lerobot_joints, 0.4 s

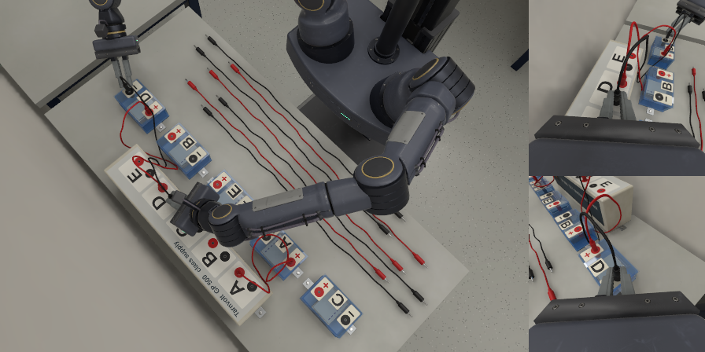R joints 63 56 45 65 -2 59 -96, 568 -426 90, 44 63 -64, 82 -57 0, 11. L joints 5 70 35 53 -6 46 -69, 683 -58 143, 20 -74 -64, -96 -26 0, 11. Torso joints 512. Base. Camera 690 268 1131, -20 -21 -96, -73 68 0
{"right_j1.pos": 62.8, "right_j2.pos": 56.0, "right_j3.pos": 45.2, "right_j4.pos": 65.1, "right_j5.pos": -1.7, "right_j6.pos": 59.4, "right_j7.pos": -96.0, "right_grip.pos": 10, "left_j1.pos": 4.6, "left_j2.pos": 69.9, "left_j3.pos": 34.5, "left_j4.pos": 52.5, "left_j5.pos": -6.1, "left_j6.pos": 45.7, "left_j7.pos": -69.3, "left_grip.pos": 10, "t1.pos": 511.8, "forward.pos": 0.0, "left.pos": 0.0, "turn_left.pos": 0.0}

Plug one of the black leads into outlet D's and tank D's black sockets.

{"right_j1.pos": 62.6, "right_j2.pos": 57.3, "right_j3.pos": 44.7, "right_j4.pos": 64.6, "right_j5.pos": -2.1, "right_j6.pos": 58.8, "right_j7.pos": -96.5, "right_grip.pos": 0, "left_j1.pos": 4.7, "left_j2.pos": 71.1, "left_j3.pos": 34.4, "left_j4.pos": 52.0, "left_j5.pos": -6.2, "left_j6.pos": 45.3, "left_j7.pos": -69.9, "left_grip.pos": 0, "t1.pos": 511.4, "forward.pos": 0.0, "left.pos": 0.2, "turn_left.pos": 0.0}
